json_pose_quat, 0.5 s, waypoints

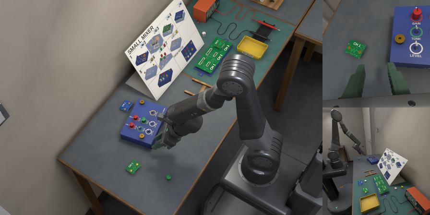R 462 153 115, 54 35 -77, 39 -91 -14, 36. Base. Camera -75 752 1652, 34 -41 -85, -83 -56 -6
{"arm": {"position": [0.462, 0.153, 0.115], "rotation": [0.133, -0.925, -0.167, -0.313], "gripper": 0.036}, "base": [0.000, 0.000, 0.000]}

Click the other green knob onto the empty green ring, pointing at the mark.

{"arm": {"position": [0.360, 0.216, 0.108], "rotation": [-0.019, -0.931, 0.080, -0.356]}}
